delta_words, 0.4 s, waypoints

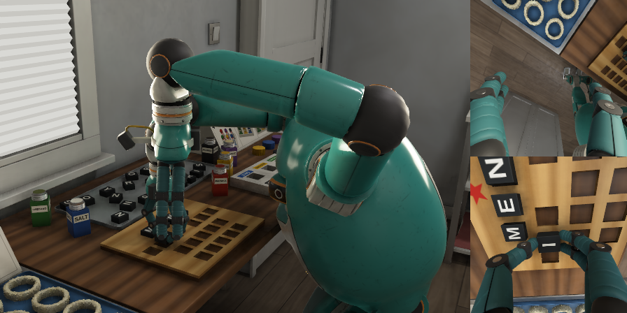R -155 560 1073, 0 100 -1, 87 0 -50, 31, tips 0 -24 146, 12 24 147, -12 24 146. L -91 348 749, 0 100 0, -2 0 100, 126, tips 0 75 145, 12 -74 147, -12 -74 147. Base. Camera 606, 1 32 95, 100 -2 0

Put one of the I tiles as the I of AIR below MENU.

R left 2 down 12 near 3 tipaway 0 close 15t500505498i500496499m500496498 L right 0 B500500500
